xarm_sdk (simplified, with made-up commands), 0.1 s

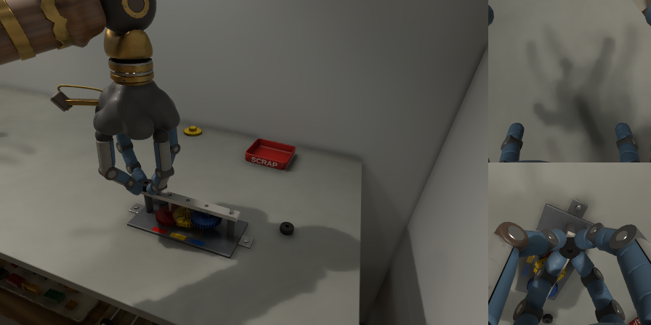R 500 -502 73, 0 1 -100, 93 -36 0, 18, tips 0 -19 178, 19 2 178, -2 19 178, -19 0 178. L 516 76 134, -13 -71 -69, -94 -12 31, 195, tips 0 110 179, 110 0 179, 0 -110 179, -110 0 179. Base. Camera 142 -796 374, 82 26 -50, 34 -94 6
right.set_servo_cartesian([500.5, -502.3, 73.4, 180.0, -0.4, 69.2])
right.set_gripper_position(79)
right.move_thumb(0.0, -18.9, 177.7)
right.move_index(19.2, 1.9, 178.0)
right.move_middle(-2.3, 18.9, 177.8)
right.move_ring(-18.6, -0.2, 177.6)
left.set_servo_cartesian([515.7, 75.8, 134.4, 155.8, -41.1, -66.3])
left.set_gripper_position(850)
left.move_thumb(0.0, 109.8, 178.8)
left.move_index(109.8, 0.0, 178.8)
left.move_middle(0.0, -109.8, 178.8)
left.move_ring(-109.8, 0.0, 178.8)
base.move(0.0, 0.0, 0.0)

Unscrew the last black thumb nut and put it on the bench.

right.set_servo_cartesian([500.3, -501.3, 73.4, 179.8, -0.2, 93.1])
right.set_gripper_position(15)
right.move_thumb(0.0, -1.0, 166.8)
right.move_index(-8.7, -1.2, 160.0)
right.move_middle(2.6, -7.2, 160.7)
right.move_ring(7.5, 1.1, 160.6)
left.set_servo_cartesian([515.6, 75.8, 134.4, 155.9, -41.1, -66.4])
base.move(-0.1, -0.1, 0.0)
